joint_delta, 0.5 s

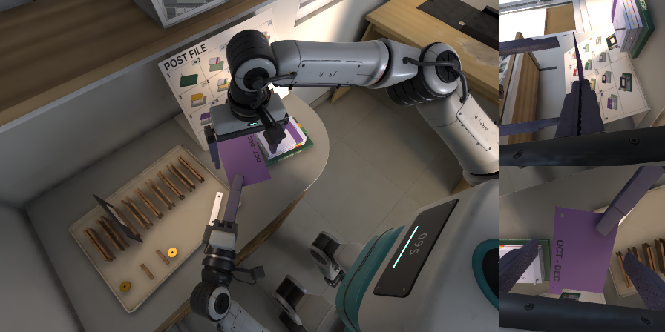R joints 118 -6 -100 50 -61 98 -97, 505 46 1036, 0 0 -100, 47 88 0, 128. L joints 8 10 8 124 79 -68 47, 484 91 991, 54 -84 -1, 0 1 -100, 1. Torso joints 280. Camera 329 249 1507, 28 -36 -89, -72 -69 5

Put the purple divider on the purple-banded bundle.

R493507490522500481508489 L498498500500504501499499
